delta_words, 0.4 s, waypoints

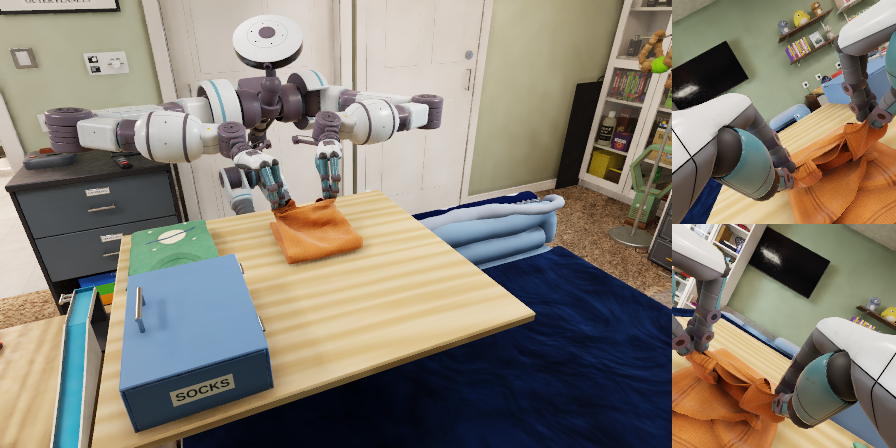R -165 451 1005, 34 84 -43, 43 -54 -72, 0, tips 21 48 153, 25 65 155, 6 60 154. L -33 453 1061, 3 85 -53, -18 53 83, 0, tips 19 -49 154, 29 -65 155, 6 -62 153. Base. Camera 1407, -1 46 89, 100 2 0

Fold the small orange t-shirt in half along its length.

R left 9 down 24 away 20 tipnear 5 tipright 2t504528489i503480491m501491495 L left 8 down 24 away 21 tipnear 5 ccw 1 tipright 1t505469487i500523490m500506497 B500500500
